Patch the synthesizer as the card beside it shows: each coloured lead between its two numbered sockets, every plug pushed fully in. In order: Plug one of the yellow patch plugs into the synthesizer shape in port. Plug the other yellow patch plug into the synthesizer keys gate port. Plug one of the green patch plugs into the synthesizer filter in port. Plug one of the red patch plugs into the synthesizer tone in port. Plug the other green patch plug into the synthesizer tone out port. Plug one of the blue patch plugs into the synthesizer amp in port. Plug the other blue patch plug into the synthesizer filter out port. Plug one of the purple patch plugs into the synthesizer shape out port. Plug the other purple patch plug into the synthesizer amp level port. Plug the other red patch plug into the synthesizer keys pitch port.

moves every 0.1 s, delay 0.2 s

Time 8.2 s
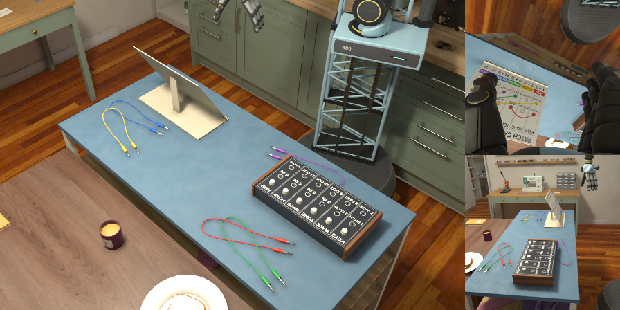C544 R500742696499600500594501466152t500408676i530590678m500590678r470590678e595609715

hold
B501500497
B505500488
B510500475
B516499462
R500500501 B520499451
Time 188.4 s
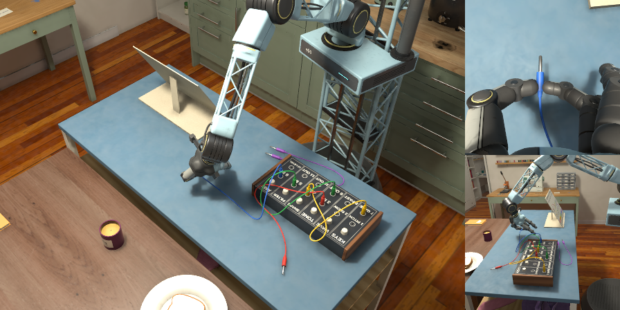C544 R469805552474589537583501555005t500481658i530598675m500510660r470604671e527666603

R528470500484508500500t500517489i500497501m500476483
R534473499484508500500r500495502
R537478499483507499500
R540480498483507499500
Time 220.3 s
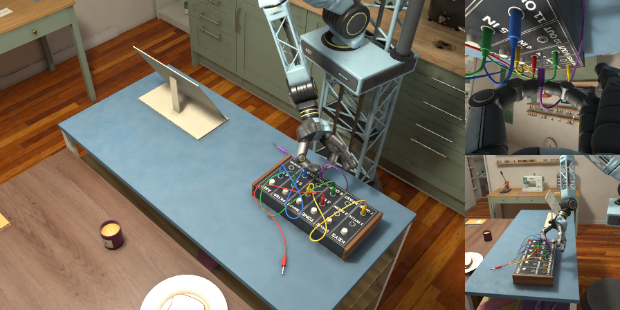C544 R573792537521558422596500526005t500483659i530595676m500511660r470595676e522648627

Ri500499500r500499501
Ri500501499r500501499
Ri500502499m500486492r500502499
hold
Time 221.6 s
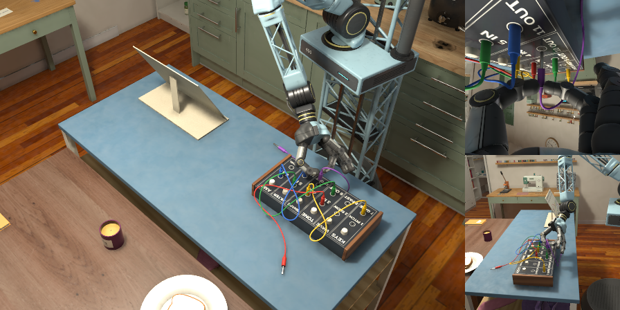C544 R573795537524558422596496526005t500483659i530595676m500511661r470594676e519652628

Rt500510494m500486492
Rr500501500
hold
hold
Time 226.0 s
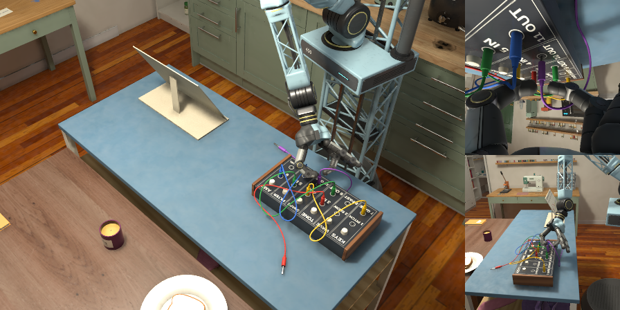C544 R573797537523569431596495526012t500481658i530625657m500516660r470624657e526646625

Rt500504500m500495500
Rt500504500m500495500
Rt500499499m500499500
Rt500506496i500498502m500491495r500498501
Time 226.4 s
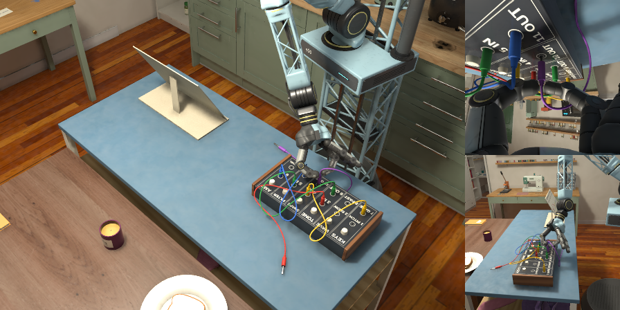C544 R573797537522569431596495526004t500484658i530625657m500512660r470624657e527646625

Rt500512492i500495504m500481488r500495504
Rt500517490i500493506m500475483r500493506
Ri500492506r500492506
Rt500517489i500492506r500492506
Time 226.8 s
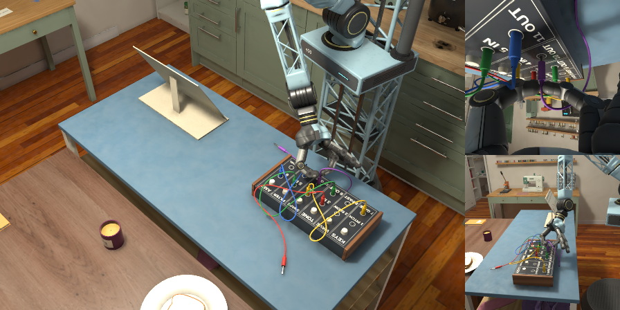C544 R573797536522569431596495526002t500484658i530621659m500509659r470621660e527646625

Rt500518489i500492506r500492506
R500500501i500492505m500476484r500492505
Ri500492505r500492505
Ri500492505r500492505
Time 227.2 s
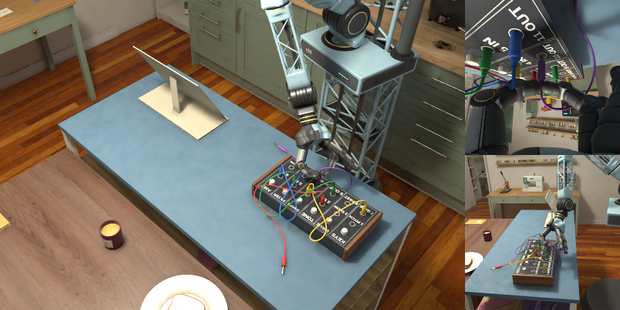C544 R573797536522569431596495526000t500485659i530612667m500508659r470611667e527646625

R501501501i500492504r500492505
R501504501t500518488i500492504r500493504
R501506501i500493504
R500509500e494509497
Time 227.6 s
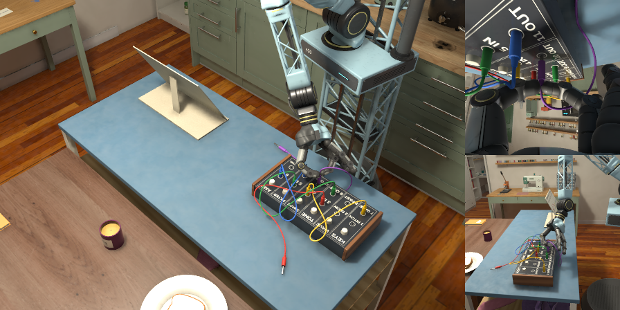C544 R573797536522569431596495526000t500485658i530600673m500508659r470600674e527646625

R500511500t500517489i500496502r500498501
R500512501
R500513501
R500515501
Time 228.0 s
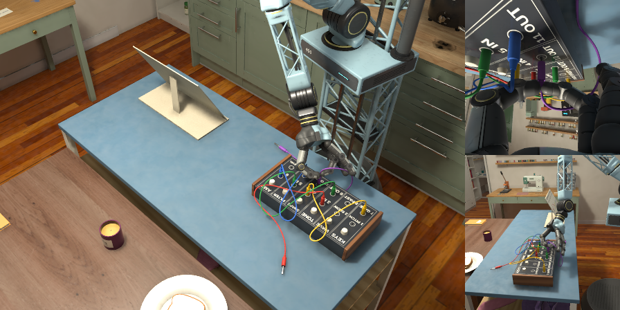C544 R573799536522569431596495526000t500486657i530595676m500508657r470598675e526648624

R499513501
R499508501
hold
hold
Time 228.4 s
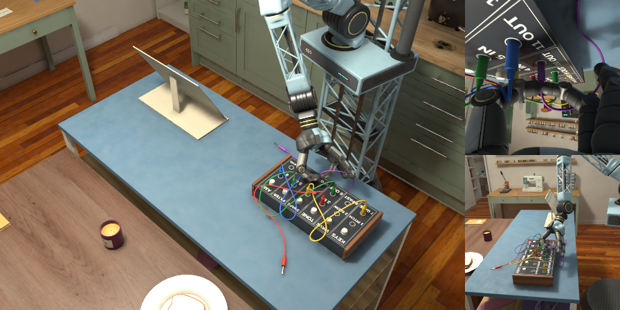C544 R573801536522569431596495526000t500486657i530594676m500508657r470597676e526650622

R499504501t500514492i500503499m500480489r500502499
R499500501t500501497i500514493m500496497r500513493
R499499501t500486500i500519489m500516502r500517490
R499498501t500481502i500521487m500522503r500522484
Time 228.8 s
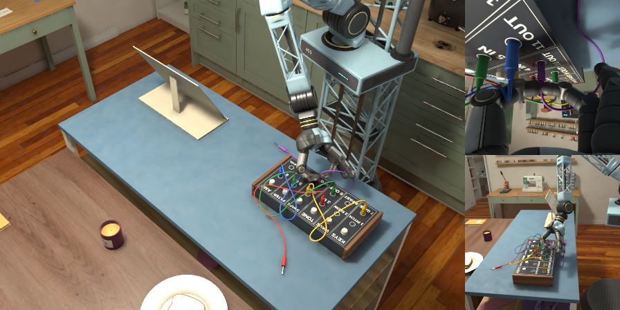C544 R573801536522569431596495526000t500485657i530599674m500508657r470602674e526649622

R498496503t500481503i500518487m500523503
R497493506t500486502m500512501
R496490512t500490500m500504500r500505496
R495486518t500494499i500503497
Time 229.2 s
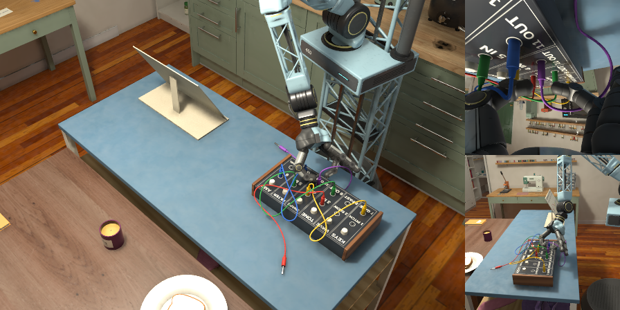C544 R573800537522569431596495526038t500468659i530622660m500530660r470621660e526648624

R494484520t500497499m500499500
R494484519t500500499
R496485515t500503500e499488524
R498484512501500501500t500504500e503487522
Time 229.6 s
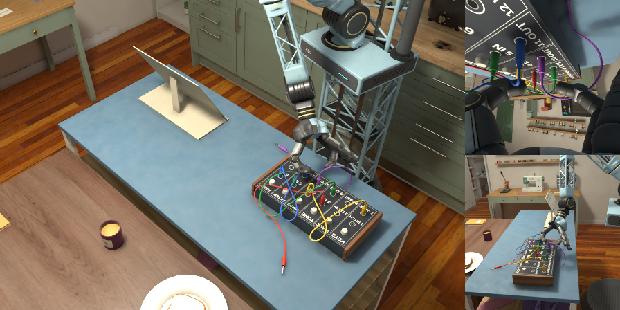C544 R570793544522569431596495526046t500462658i530622659m500531660r470625657e526642634

R499480512504500503500t500504500i500504496e517476522
R499476513509500505500t500503500
R499476515513499507500
R498480517516500508500
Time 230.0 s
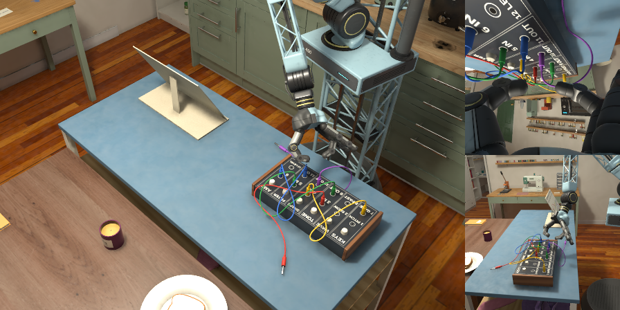C544 R569787549520572434597496526042t500465658i530622659m500531660r470625657e533632643

R496488520517500509500t500501500
R494494523517500509500
R493501523517500508500
R492505522517501507500
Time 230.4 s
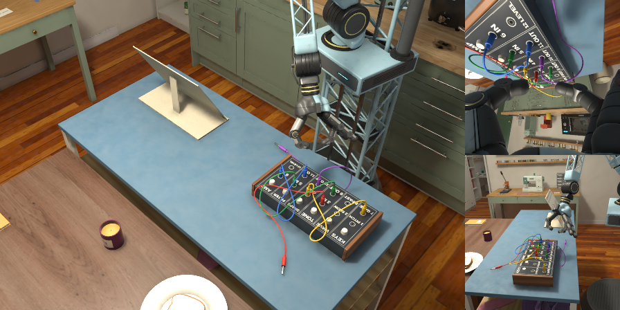C544 R568780557511586451597503526041t500467658i530622659m500531660r470625657e554618647

R493509520518500507500e531494481
R493511520518500507500e524498478
R491514521519499507500e517503475
R491515520519499507500e513506472
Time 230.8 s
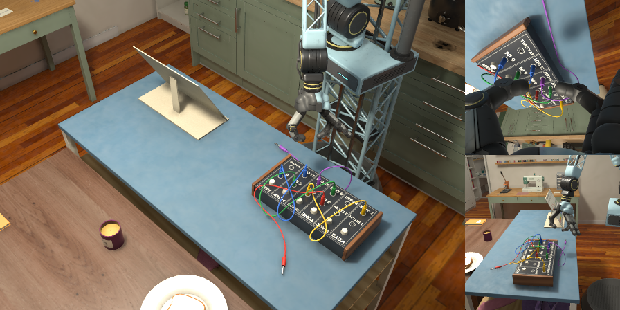C544 R564783568501597475596506527040t500467658i530622659m500531660r470625657e566615641

R492516519519498506500e509509470
R492517519519497506500e504512468
R491518519519497505500
R491518518519496505500
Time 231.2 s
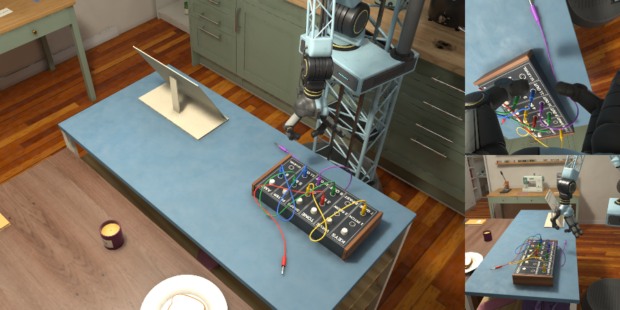C544 R561789575494600497595507531040t500467658i530622659m500531660r470625657e569619630

R492518517519496505500
R492519516519495505500
R492521514518494505500
R492523512518494505500
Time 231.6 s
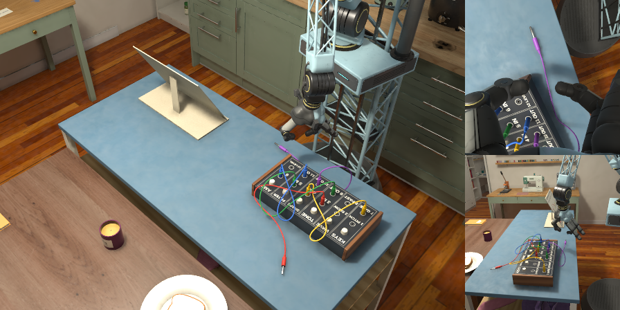C544 R557796583486597522592505538040t500467658i530622659m500531660r470625657e567626617

R492525508515495504500
R492527504511497503500
R494523502506498502500
R495517501
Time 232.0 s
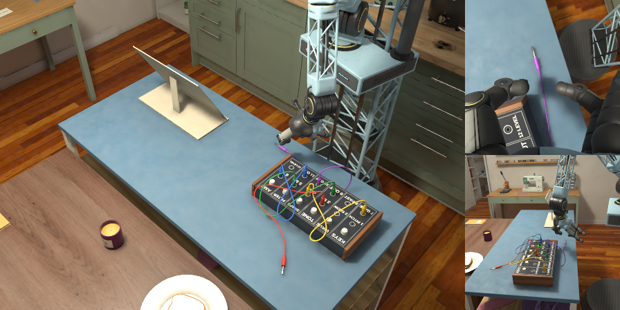C544 R554805588479588541589500545040t500467658i530622659m500531660r470625657e565639601

R498509500
hold
hold
hold
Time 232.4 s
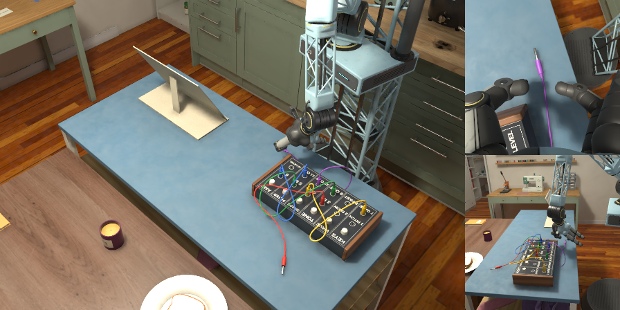C544 R552811588477587544589500546040t500467658i530622659m500531660r470625657e564643597

R497506507t500501500i500502498m500499500
R493513514t500505500m500496500
R492519518m500495500
R493521516500499500500t500505500i500503497m500495500
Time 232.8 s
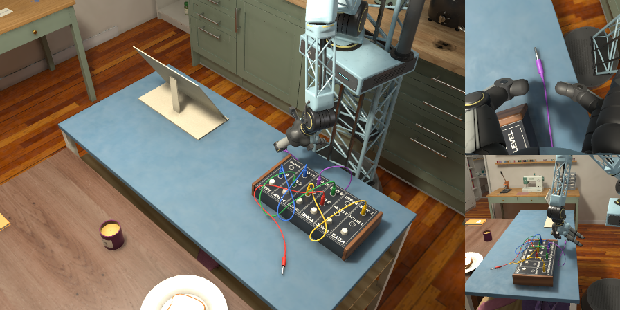C544 R551813590477587544589500546040t500467658i530622660m500530660r470625657e563644596

R496521510m500495500
R498518504t500503500m500495500
R499513501t500503500m500495500
R499508500t500503500m500495500
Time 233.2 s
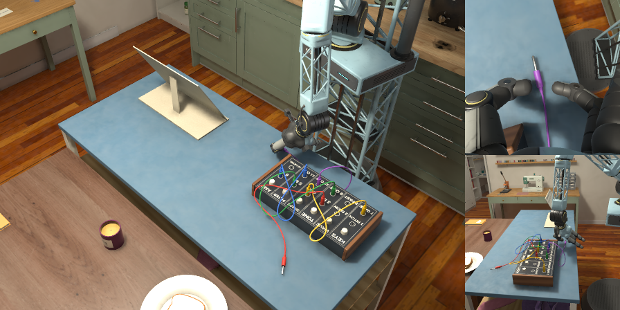C544 R549821595476586544588500547028t500472658i530621661m500524660r470625657e561650592

R500504500t500504500m500495500
R500502500t500504500m500495500
Rt500504500m500495500
Rt500504500m500495500
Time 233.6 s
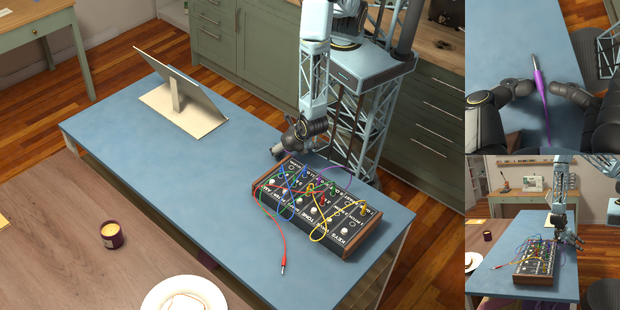C544 R548824595476587544588500547019t500476658i530620661m500518660r470625657e561652590

Rt500504500m500495500
Rt500504500m500495500
Rt500504500m500495500
Rt500502499m500496497r500499501
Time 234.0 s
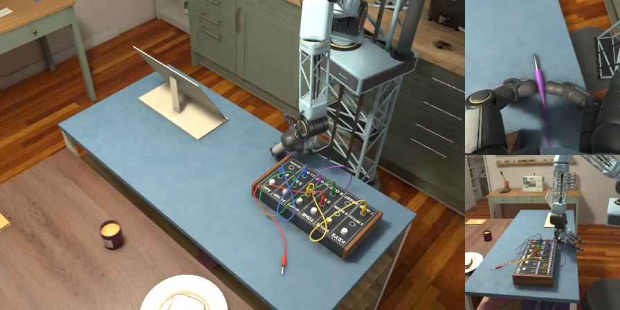C544 R548824595476587544588501547009t500480657i530620661m500512660r470625657e561652590

Rt500507495i500500499m500487491r500496504
Rt500513492i500497503m500479485r500492507
Rt500514492i500494505m500478485r500491507
Rt500516492i500494504m500476485r500492507
